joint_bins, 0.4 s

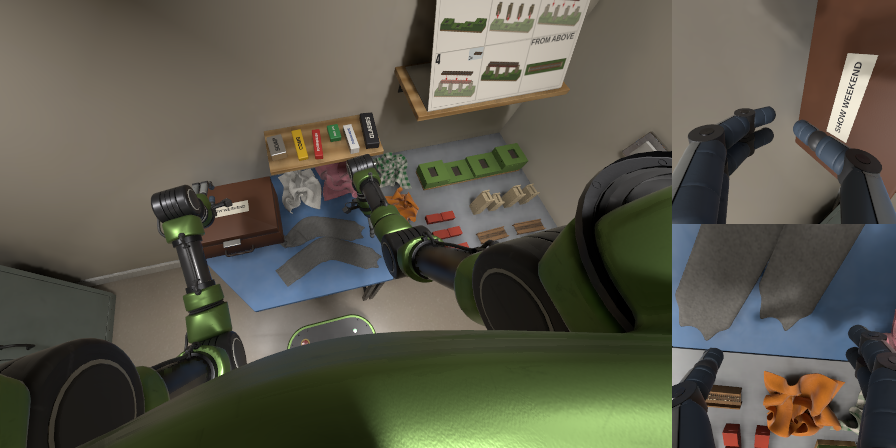R joints -2 19 56 -6 -115 -9, 494 -220 100, 0 0 -100, 98 17 0, 121, tips 0 -69 146, 12 69 148, -12 69 148. L joints 5 0 110 2 -95 -5, 595 256 303, 81 -1 -58, -58 0 -81, 17, tips 0 18 145, 12 -17 147, -12 -17 147. Torso joints 845. Base. Camera 92 -14 1027, 40 -10 -91, -24 -97 0

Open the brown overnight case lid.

121 125 130 109 133 99 221 128 133 128 128 124 128 128 124 128 131 98 141 130 160 124 47 128 130 128 128 126 128 128 126 128 128 128 128 128
